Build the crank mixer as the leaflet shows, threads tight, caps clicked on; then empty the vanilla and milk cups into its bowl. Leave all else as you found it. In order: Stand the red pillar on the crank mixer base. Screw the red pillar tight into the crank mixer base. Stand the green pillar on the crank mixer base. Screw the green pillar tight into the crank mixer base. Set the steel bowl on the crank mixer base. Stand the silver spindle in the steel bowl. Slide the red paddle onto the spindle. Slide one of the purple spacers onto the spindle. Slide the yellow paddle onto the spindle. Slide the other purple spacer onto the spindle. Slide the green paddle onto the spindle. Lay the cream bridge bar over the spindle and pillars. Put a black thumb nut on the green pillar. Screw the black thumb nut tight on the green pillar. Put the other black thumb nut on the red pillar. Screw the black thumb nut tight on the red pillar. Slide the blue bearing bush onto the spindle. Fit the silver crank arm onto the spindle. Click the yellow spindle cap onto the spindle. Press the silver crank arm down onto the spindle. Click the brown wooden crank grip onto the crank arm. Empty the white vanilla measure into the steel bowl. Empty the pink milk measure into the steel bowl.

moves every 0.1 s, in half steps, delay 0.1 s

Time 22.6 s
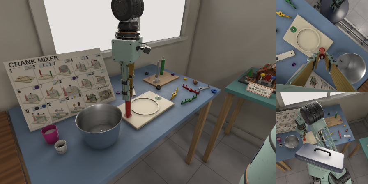C531 R495588398499600500470500405024e546401372

R500500500500500500511
hold
hold
hold
R500500500500494500500
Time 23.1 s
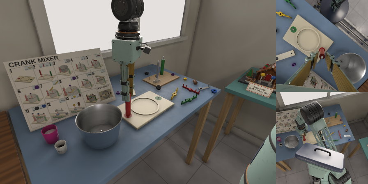C531 R495588398499600500469500405035e546401372

R500500500500466500500
R500500500500436500500
R500500500501422502500
R500500500503418501500
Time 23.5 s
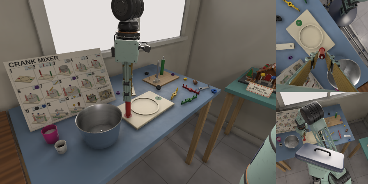C531 R495588398499600500501500400035e546401372

R500500500502418499500
R500500500500418500500
R501500502500420500500
R500500500500420500500
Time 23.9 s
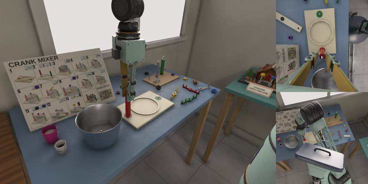C531 R495588398499600500558501419035e547401372

R499500498502418499500
R500500500502418499500
R500500500500420500500
R499500503500420500500
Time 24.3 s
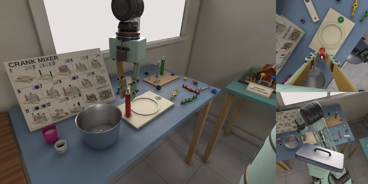C531 R494588398499600500597501474035e546401372

R500500500500420500500
R502500499500420500500
R500502500502420499500
R500500500503418501500
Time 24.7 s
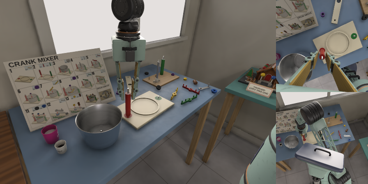C531 R495589398499600500597501526035e547401372

R500500500501418502500
R500500500500420500500
R500500500502420499500
R500500500502418499500
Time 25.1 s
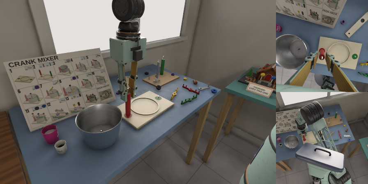C531 R495589398499600500558500581035e546401372

R500500500500418500500
R498500501500420500500
R500500500500420500500
R500500500502420499500
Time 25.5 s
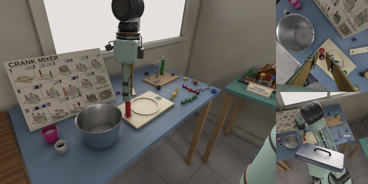C531 R494588398499600500509500600035e546401372

R500500500502418499500
R502500499500420500500
R500500500500420500500
R500500500500418500500
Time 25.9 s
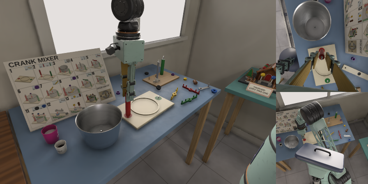C531 R495589398499600500451500587035e546401372

R500500500503418501500
R501500502501420502500
R500500500500420500500
R500500500502420499500
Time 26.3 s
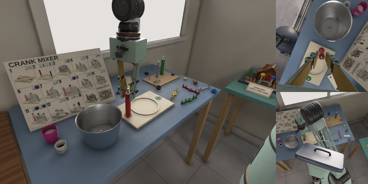C531 R495588399499600500407499536035e547401372

R499500498502418499500
R500500500500418500500
R501500502500420500500
R500500500500420500500
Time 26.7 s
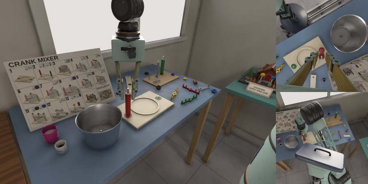C531 R495589399499600500401499483035e546401372

R499500498500420500500
R500500500500420500500
R500500500503424501500
R500500500501452502500
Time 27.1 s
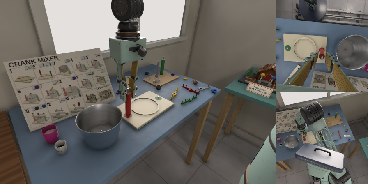C531 R495588398499600500433499426035e546401372

R500500500500484500500
hold
R500500500500502500478
hold
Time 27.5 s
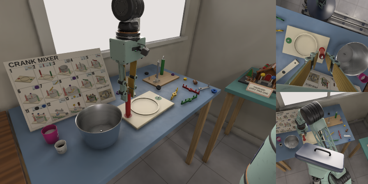C531 R495588398499600500439499421035e547401372

R500500500500500500500
hold
hold
hold
R500500500500506500500
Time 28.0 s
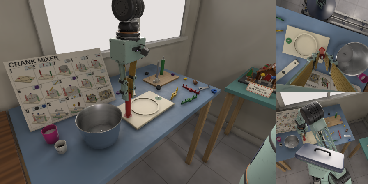C531 R495589398499600500438499421024e546401372

R500500500500534500500
R500500500500564500500
R500500500500578500500
R500500500498582501500
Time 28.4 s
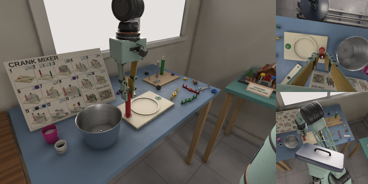C531 R495589399499600501417500445024e546401372

R499500498498582501500
R499500498498580501500
R499500498498580501500
R497500499498582501500
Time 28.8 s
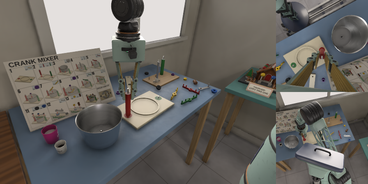C531 R495589399499600501400499502024e546401371

R497500499498582501500
R497500499497582502500
R497500499497580502500
R497500499498582501500
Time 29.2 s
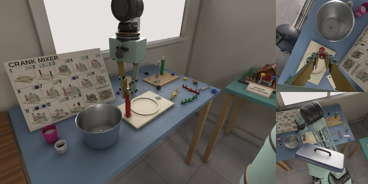C531 R495589399500600501415500553024e546401372

R497500499498582501500
R496500500498582501500
R496500500498582501500
R496500500498582501500
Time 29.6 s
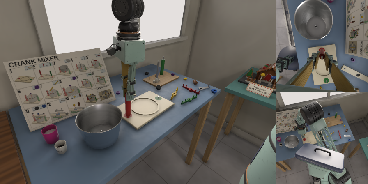C531 R495589398500600500467500595024e546401372

R496500500499582503500
R494500502499580503500
R494500502498580501500
R494500502498582501500
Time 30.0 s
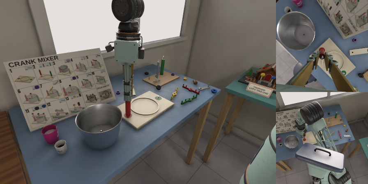C531 R495589398500600500520500598024e546401372

R495500503499582503500
R495500503499582503500
R495500503499580503500
R495500503499580503500
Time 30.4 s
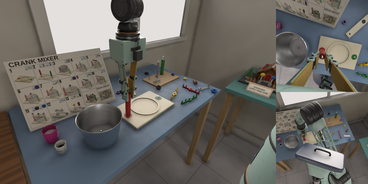C531 R495589398500600500577500563024e546401372

R496500505499582503500
R496500505499582503500
R498500504499582503500
R498500504502582503500
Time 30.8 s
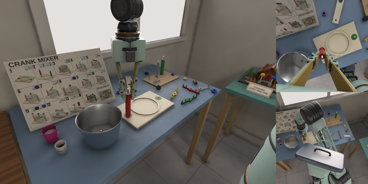C531 R495589398500600499600500508024e546401372

R498500504501580502500
R498500504501580502500
R499500506501582502500
R499500503501582502500
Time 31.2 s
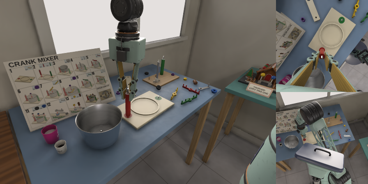C531 R495589398500600500586500450024e546401372

R500500504501582502500
R499500503501580502500
R500500504501580502500
R499500503501582502500
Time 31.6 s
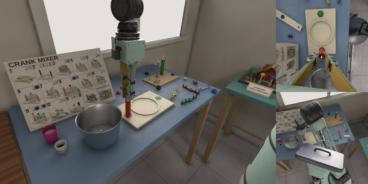C531 R495589398500600500549500413024e546401372

R501500502501582502500
R501500502500582500500
R501500502500576500500
R501500502500548500500
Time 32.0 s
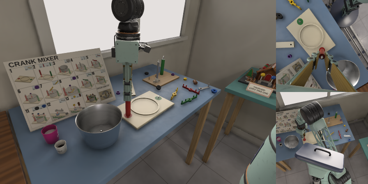C531 R494589398499600500490500401024e546401372

hold
hold
hold
R500500500500500500511
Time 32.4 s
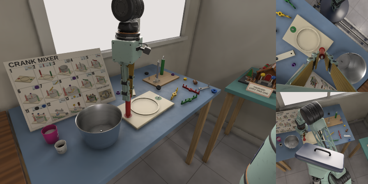C531 R494589398499600500469500405024e546401372

hold
hold
hold
hold
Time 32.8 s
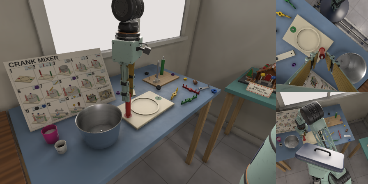C531 R495589398499600500469500405035e546401372

hold
R500500500500482500500
R500500500500450500500
R500500500500426500500
R500500500502418499500
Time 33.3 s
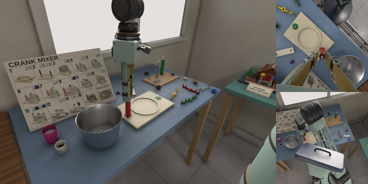C531 R494589398499600500485500401035e546401372

R500500500502418499500
R500500500500418500500
R501500502500420500500
R500500500500420500500
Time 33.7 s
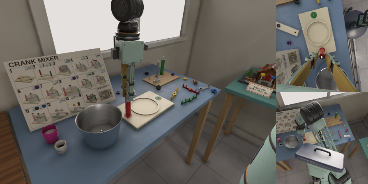C531 R494589398499600500545500411035e546401372

R500500500500418500500
R500500500500418500500
R500500500501420502500
R500500500503420501500
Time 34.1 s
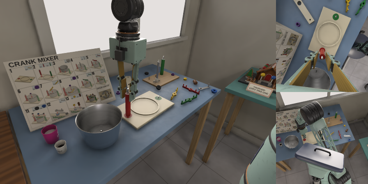C531 R495589398499600500591501459035e546401372

R500500500502420499500
R500500500500418500500
R500500500500418500500
R500500500502420499500
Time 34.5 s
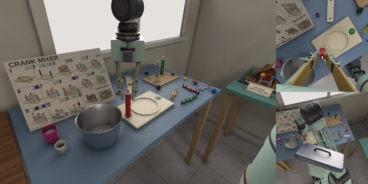C531 R494589398499600500599501511035e546401372

R500500500502420499500
R500500500500420500500
R500500500500418500500
R500500500500418500500
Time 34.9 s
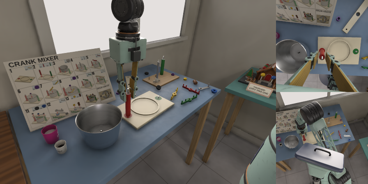C531 R495589398499600500570501571035e546401372

R500500500502420499500
R500500500502420499500
R500500500500418500500
R500500500500420500500
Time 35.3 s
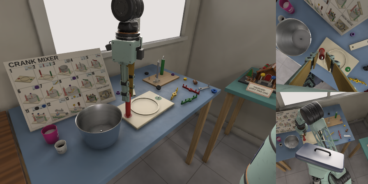C531 R494589398500600500516500599035e546401372

R500500500501420502500
R500500500501420502500
R501500502502420499500
R500500500502418499500
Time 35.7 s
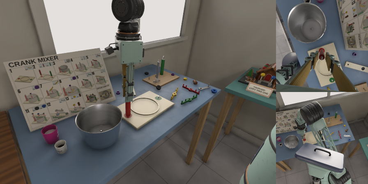C531 R495589399499600500457499590035e546401372

R499500498500418500500
R500500500500420500500
R500500500500420500500
R500500500502420499500
